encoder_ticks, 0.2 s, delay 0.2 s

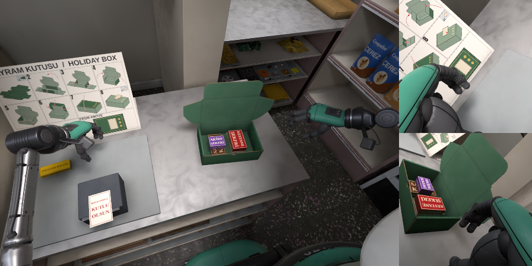R joints 26 99 -41 125 115 -18 -34, 428 -263 164, 21 20 -96, 71 64 29, 46, tips 15 17 124, 24 77 126, 6 77 125, -10 40 66, -21 39 60. L joints 36 55 -18 83 70 -66 -18, 564 401 126, 0 -2 -100, -93 36 0, 68, tips 15 -5 125, 24 -88 125, 6 -89 126, -10 -40 66, -22 -40 59. Torso joints 284. Base. Camera 148 205 696, 54 -21 -81, -29 -95 5
2348,3176,1579,3473,3358,1844,1659,46,15,17,124,24,77,126,6,77,125,-10,40,66,-21,39,60,2452,2679,1840,2992,2846,1295,1844,68,15,-5,125,24,-88,125,6,-89,126,-10,-40,66,-22,-40,59,284,0,0,2048

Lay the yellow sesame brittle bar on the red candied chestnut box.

2347,3176,1580,3473,3357,1843,1660,46,15,16,124,23,77,126,6,77,125,-10,41,65,-21,39,60,2480,2684,1859,2840,2773,1348,1921,68,15,-5,125,24,-89,125,6,-89,126,-10,-41,65,-21,-40,59,284,0,0,2048
